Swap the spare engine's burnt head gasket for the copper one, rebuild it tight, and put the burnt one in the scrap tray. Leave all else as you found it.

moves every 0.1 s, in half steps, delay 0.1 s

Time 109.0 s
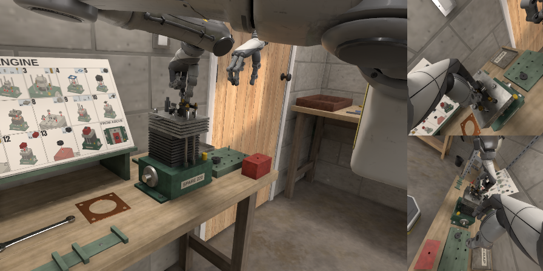C517 R538517480499600500414499448061t512512634i525590636m507590636r489544572e644459481 L490529444500600499542499409004t516464634i517436636m507452572r489455563e452475347

L497500494501604499500t500502500i500498500
L497496497501600499500t500501500i500498499
L499496499501596499500
L497496500500594497500i499498500m500501503r500501504
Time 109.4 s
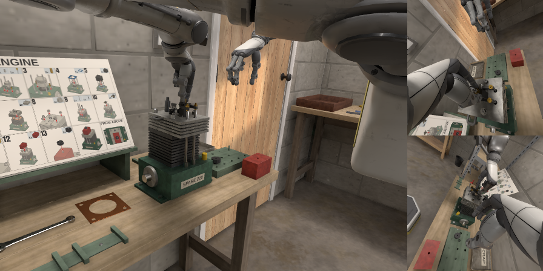C517 R538517480499600500414499448061t512512634i525590636m507590636r489544572e645458481 L489529443498600499470498405007t516466634i517434635m507452572r489454563e449473338

L499496499500596497500t500501500m500501506r500501506
L501496499500602497500r500501505
L503496497500588497500t500497500i500501500m500499505r500501505
L504496496500548497500t501495500i501504500
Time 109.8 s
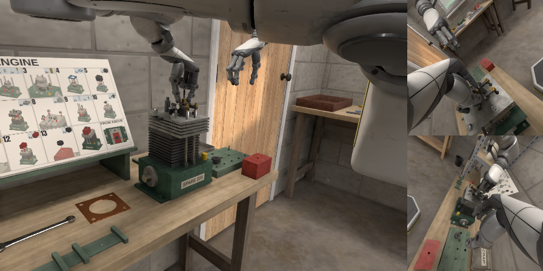C517 R538517480499600500414499448061t512512634i525590636m507590636r489544572e644458481 L489529444499600500416499446008t516467634i517432635m507454577r489456569e451476345

hold
L500496494499502499500t500501500i500504500
L502498496499502499500t500501500i500504500
L501498499500500500500t501497499i500501499
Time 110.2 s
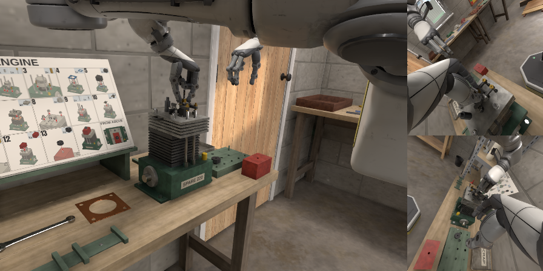C517 R538517480499600500414499448061t512512634i525590636m507590636r489544572e644458481 L489529443500600500409500458005t516465634i517436636m507453580r489457571e453479349

L501498499500480500500t501492498i501505498m500500499r500500499
L500498497500440500500t501490498i501506498m500500496r500500497
L499498496501410501500t501491498i501504499e478458441
L500498494501402501500t501491497i501506498m500500497r500500497
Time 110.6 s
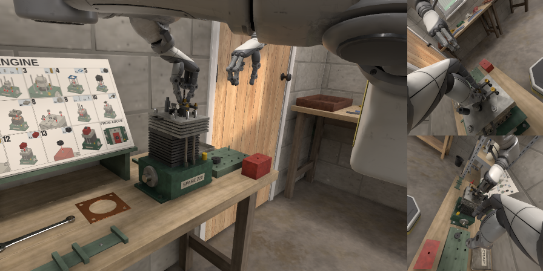C517 R538517480499600500414499448061t512512634i525590636m507590636r489544572e644458481 L489529444500600499425499434003t516464634i518437635m507452577r489456569e452477346

L503498494503404500500t501491497i501508497m500500497r500500497e490476466
L503498497503402500500t501491497i501510497m500500497r500500497e491522481
L503500497503400500500t501490497m500500497r500499497
L503498497503398500500t501490497m500500497r500499497
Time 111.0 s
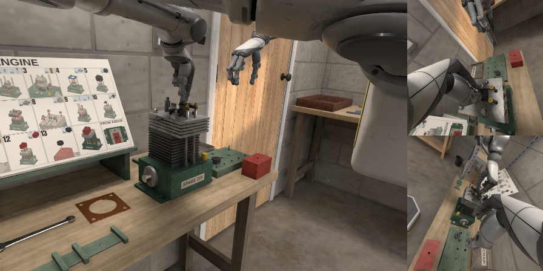C517 R538517480499600500414499448061t512512634i525590636m507590636r489544572e645458481 L489529443500600498486498401002t516463634i517438635m507452574r489456565e449472338

L503498497501396501500t500489497m500500497r500499497
L503498497501394501500t500490497m500500497r500499497
L503498500501402501500t500493498i501507498
L503498500500440503500t500498499i500503499m500500501r500500501
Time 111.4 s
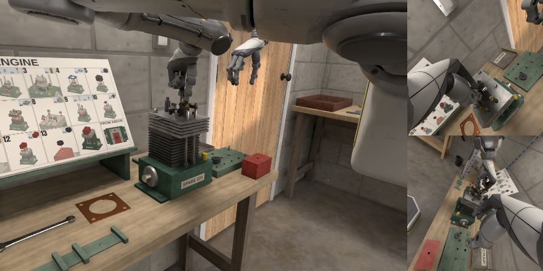C517 R538517480499600500414499448061t512512634i525590636m507590636r489544572e644458481 L489529443501600500558499418001t516462634i517437635m507452570r489455561e452476346

L501498499498490504500t500501500i500499500m500500502r500501502e509492516
L500498497500544503500
L499498496500576500500i500499500
L497496494500558500500t500501500i500499500
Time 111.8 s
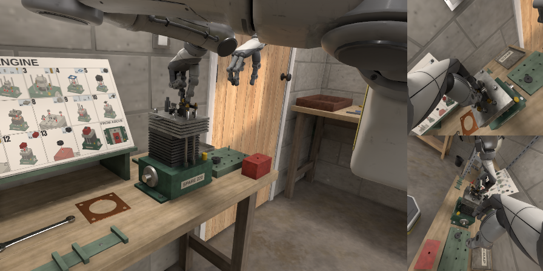C517 R538517480499600500414499448061t512512634i525590636m507590636r489544572e644459481 L490529444500600499547499412004t516464634i517436635m507452571r489456563e452476346

L499498496503524500500t500502500i500498500
hold
L501498499r500500501
L500498497500506500500i499498500m500501503r500501504
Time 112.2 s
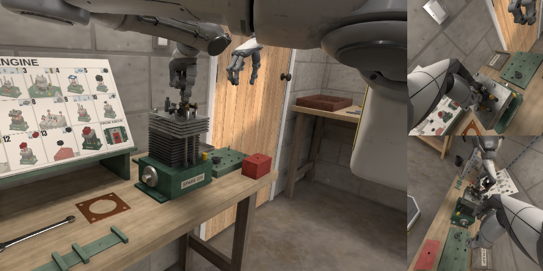C517 R538517480499600500414499448061t512512634i525590636m507590636r489544572e645459481 L490529444500600500538500407007t516466634i517434635m507452572r489456563e451477343

L499498496499542499500t500501500m500502504r500501506
L499498496499582499500m500501504r500500505
L499498496500600500500m500501504r500500504
L499498496501600499500m500500502
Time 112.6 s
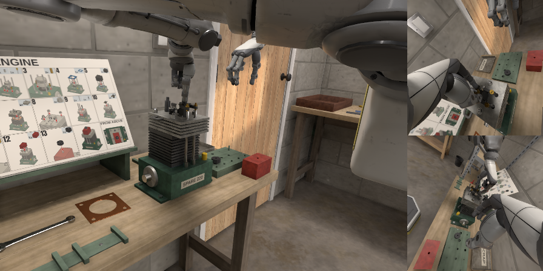C517 R538517480499600500414499448061t512512634i525590636m507590636r489544572e644459481 L490529443499600499490499401007t516466634i516432635m507454577r489456570e449475338

L499496499501598499500m499500502
L500494500501596499500m499499502
L501496499500600497500
L501498499500602497500m500499502
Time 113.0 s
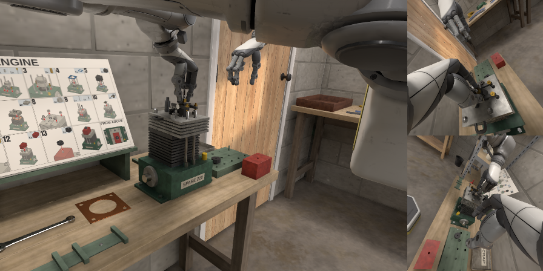C517 R538517480499600500414499448061t512512634i525590636m507590636r489544572e645459481 L489529444498600500434499425008t516467634i516432635m507454579r489457571e450475340

L503496497500572497500t500497500i500504500
Lt501496500
Li501505500
L502498496499504501500t500501500i501505500
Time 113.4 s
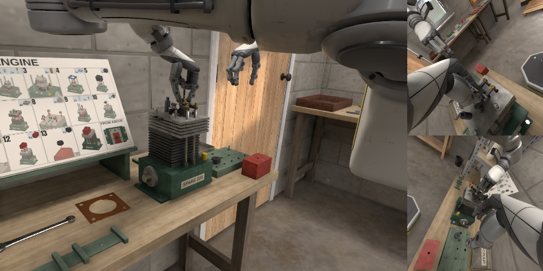C517 R538517480499600500414499448061t512512634i525590636m507590636r489544572e644459481 L489529444500600500410500457004t516464634i517435635m507453580r489457571e453480349

L502498496500502500500t500501500i500502500
L500498497500496500500t500495499i500504499m500500499
L499500499500464500500t501489497i501507497m500500497r500500497
L499500496500424500500t500491498m500500496e479470451
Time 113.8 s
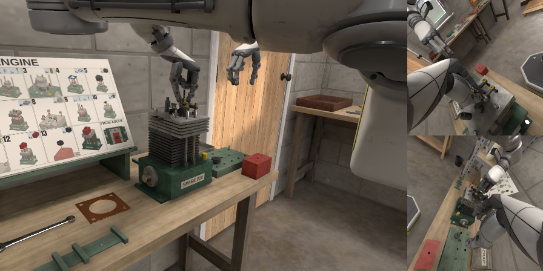C517 R538517480499600500414499448061t512512634i525590636m507590636r489544572e645459481 L489529444500600500411500454003t516465634i517437636m507453580r489457571e453480349

L499498496500404500500t500491498i501507497r500500497
L500498494501402501500t500491498i501509497m500500497r500500497
L503498494503404500500t500491497i502511496m500500497r500500497e491494473
L504498496503402500500t500491497m500500497r500499497e493530490
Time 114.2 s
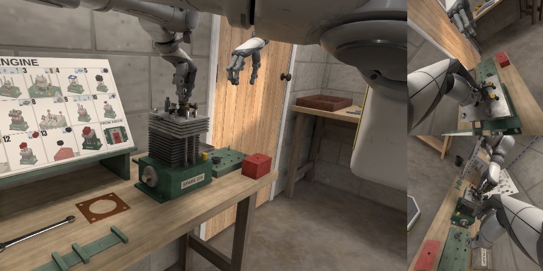C517 R538517480499600500414499448061t512512634i525590636m507590636r489544572e645459481 L489529444499600498459498409002t516463634i517437635m507453575r489457566e450472339

L503498497503400500500t500490497i502512496m500500497r500499497
L503498497503396500500t500490497m500500497r500499497
L504498496503394500500t500490497i501511497m500500497r500499497
L504498499501394501500t500490497m500500497
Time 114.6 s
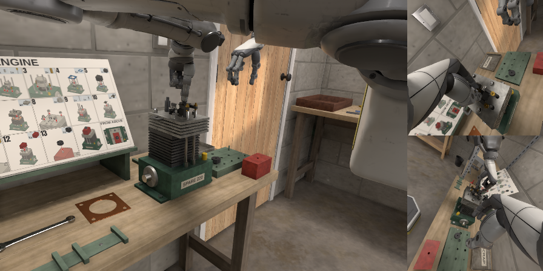C517 R538517480499600500414499448061t512512634i525590636m507590636r489544572e644459481 L489529443501600499531499405001t516463634i517438635m507452572r489455562e450477341

L504498499500416503500t500495499i501506498m500500499e532494566
Lt500499500i500501499m500500502r500501501
L503498497500512503500t500501500i500500499m500500502
L500498497499562501500i500499500
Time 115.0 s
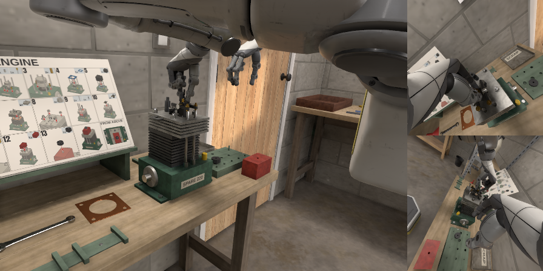C517 R538517480499600500414499448061t512512634i525590636m507590636r489544572e644460481 L490529444501600500569500428003t516464634i517437635m507452571r489455562e455477351

L499498496500592500500t500501500r500500501
L499498496501604499500t500501500i500499500e473496437
L499498496501604499500t500502500i500498500
L500496497501602499500
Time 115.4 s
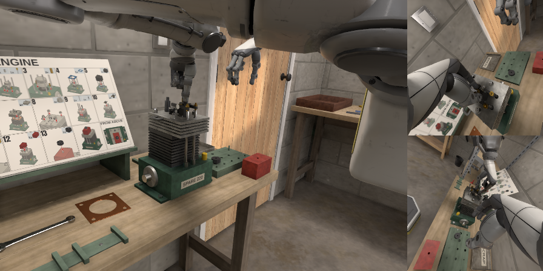C517 R538517480499600500414499448061t512512634i525590636m507590636r489544572e645459481 L490529443499600499502499400006t516465634i517435635m507452572r489456563e449475339

L499496499501600499500
L497496500500598497500i500499500m500501503r500501503
L499496499500598497500t500501500i499498500m500502504r500501506
L503496497502600496500m500501504r500501506
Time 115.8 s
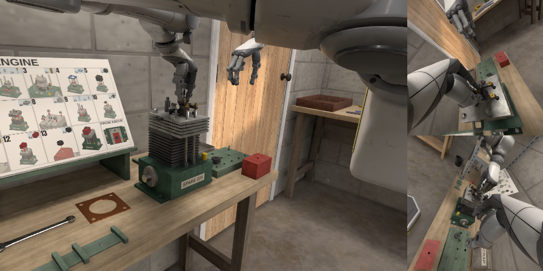C517 R538517480499600500414499448061t512512634i525590636m507590636r489544572e645459481 L489529444498600499443498418007t516466634i517434635m507453574r489456565e450474339

L504498496500594497500t500498500i500502500m500500506r500500505
L503498497500556497500t501495500i501505500
L503498497
L500498494499504499500t500501500i500505500
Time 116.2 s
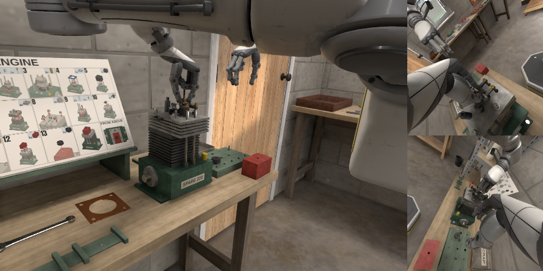C517 R538517480499600500414499448061t512512634i525590636m507590636r489544572e645459481 L489529444500600501410500457003t516464634i517436636m507454580r489457571e453480349

Lt500498499i500502499
Lt501493498i501506498m500500498r500500499
L501500499500496500500m500500496r500500497
L501498499500500500500t500495499i500504499
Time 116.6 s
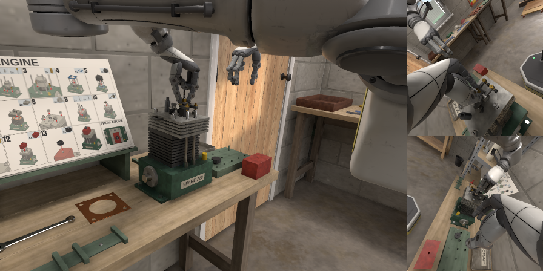C517 R538517480499600500414499448061t512512634i525590636m507590636r489544572e645459481 L489529444500600500409500458003t516464634i517437635m507453579r489457570e453481349

L502498496500494500500m500500496r500500497
L500498497499458501500m500500497r500500497e488482473
L499498496500422503500m500500497r500499497
L500498494501406501500t501494498m500499497
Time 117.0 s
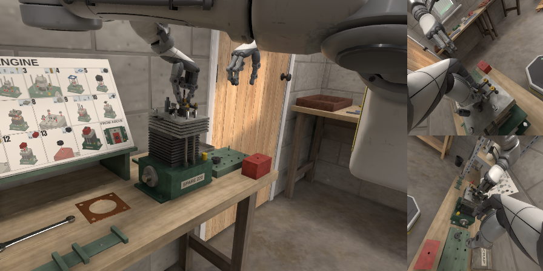C517 R538517480499600500414499448061t512512634i525590636m507590636r489544572e645459481 L489529444499600499420499440003t516464634i517437635m507453575r489456566e452479347

L500498494503406500500t501492498i501506498r500499498
L502500496503406500500t500492498i501508498m500500497r500499498
L503498497503406500500t501491498i502510497m500500497r500499497
L503496497504422499500t501490497i502511496m500500497
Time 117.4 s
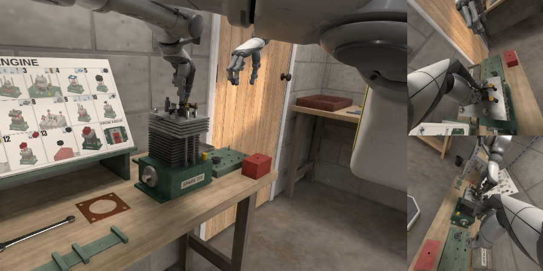C517 R538517480499600500414499448061t512512634i525590636m507590636r489544572e645459481 L489529443500600498476498403002t516463634i517437636m507452571r489455563e449471338

L503496497503444500500t501490497m500499498r500499498
L501496499501458501500t500490497
L501494499501462501500t500490497i501509497r500499499
L502494496501462501500t500490497m500500499
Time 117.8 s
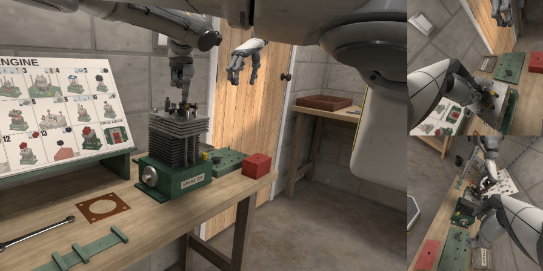C517 R538517480499600500414499448061t512512634i525590636m507590636r489544572e644459481 L489529444500600500516500401002t516463634i517438635m507451569r489454561e450473339

L502494496501462501500t501490497
L501496499500462500500t501490497
L501496499500462500500t501490497e512492527
L501496499499462501500t501490497
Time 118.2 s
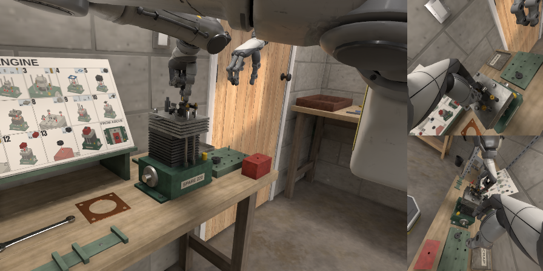C517 R538517480499600500414499448061t512512634i525590636m507590636r489544572e644459481 L489528444501600500543500410002t516462634i517438635m507451568r489453560e451473343

L500494497500462503500t501490497
L500494497500460503500t501490497
L500496497500462500500t501490497
L501496499500474500500t501490497
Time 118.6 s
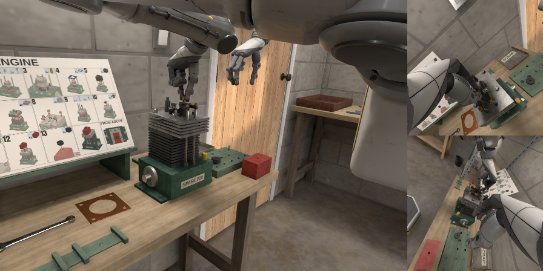C517 R538517480499600500414499448061t512512634i525590636m507590636r489544572e645459481 L489528443500600500566500425002t516462634i517438635m507451568r489453560e454472349

Lt501490497
Lt501490497
Lt500492497i501508497
Lt500495499i501504499
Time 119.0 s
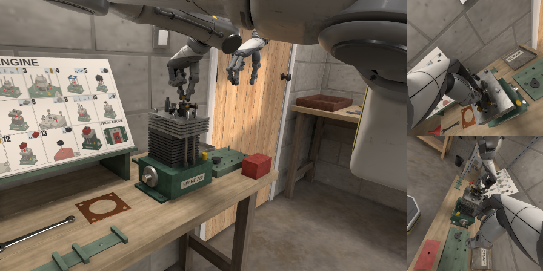C517 R538517480499600500414499448061t512512634i525590636m507590636r489544572e644459481 L489527444500600500572500431002t516462634i517438635m507451568r489453560e455472352

Lt500497499i501503499m500500502r500501501
Lt500496499m500501503r500501502
Lt500496499r500501503
L500496497t500496499m500501502
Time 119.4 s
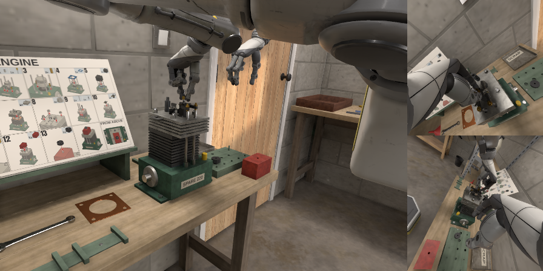C517 R538517480499600500414499448061t512512634i525590636m507590636r489544572e644459481 L489527444500600500572500431002t516463634i518437635m507452570r489454562e456472352

L500488497
L500480497
L502470496
L502464496
